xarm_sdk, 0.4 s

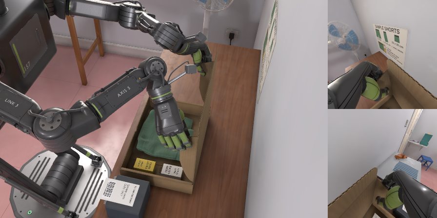R 650 -156 263, 41 11 -90, 25 -97 0, 22, tips 15 28 125, 21 67 126, 3 63 125, -13 67 122, -28 68 109. L 651 159 265, 41 -9 -91, -25 -97 -1, 22, tips 15 -28 125, 21 -66 126, 4 -63 125, -12 -66 122, -28 -68 110. Base. Camera 734 -757 1041, -17 66 -73, 97 25 0
right.set_servo_cartesian([649.7, -156.1, 263.4, 180.0, -25.2, 14.7])
right.set_gripper_position(195)
right.move_thumb(14.9, 28.1, 124.7)
right.move_index(20.8, 66.8, 125.8)
right.move_middle(3.5, 63.5, 124.8)
right.move_ring(-12.6, 66.6, 121.7)
right.move_little(-27.9, 67.8, 109.3)
left.set_servo_cartesian([650.6, 158.7, 264.8, -179.2, -24.9, -14.6])
left.set_gripper_position(192)
left.move_thumb(15.3, -28.1, 124.8)
left.move_index(21.1, -66.3, 125.8)
left.move_middle(4.0, -63.1, 124.7)
left.move_ring(-12.1, -66.1, 121.8)
left.move_little(-27.9, -68.4, 109.6)
base.move(0.0, 0.0, 0.0)

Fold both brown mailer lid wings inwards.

right.set_servo_cartesian([649.4, -151.5, 262.9, 180.3, -25.0, 15.3])
right.set_gripper_position(611)
right.move_thumb(14.8, 5.0, 124.7)
right.move_index(22.5, 90.2, 124.4)
right.move_middle(4.5, 90.3, 124.7)
right.move_ring(-12.7, 89.1, 121.2)
right.move_little(-28.0, 89.7, 108.5)
left.set_servo_cartesian([650.0, 152.9, 264.6, -179.5, -24.7, -15.3])
left.set_gripper_position(595)
left.move_thumb(15.3, -5.1, 124.8)
left.move_index(21.2, -88.8, 124.6)
left.move_middle(3.9, -88.7, 125.2)
left.move_ring(-12.1, -88.1, 121.8)
left.move_little(-28.0, -90.0, 108.8)
base.move(-0.2, 0.0, 0.0)
